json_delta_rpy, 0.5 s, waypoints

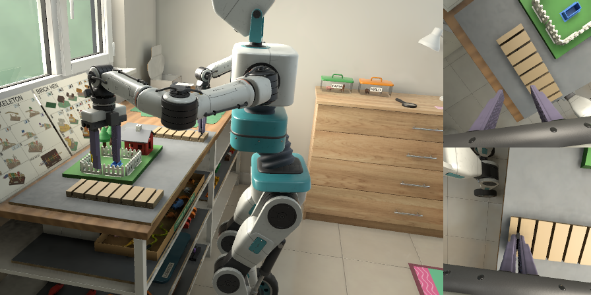R 280 -399 56, 0 0 -100, 99 -15 0, 5. L 500 299 159, 0 0 -100, -53 -85 0, 62. Base. Camera 110 1440 641, 4 -94 -34, -100 -6 5

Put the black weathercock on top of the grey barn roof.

{"right": {"position": {"x": 10.7, "y": 11.4, "z": 50.6}, "rotation": {"roll": -0.1, "pitch": -0.1, "yaw": 0.5}, "grip": 0.00}, "left": {"position": {"x": -0.1, "y": 0.1, "z": 0.0}}}
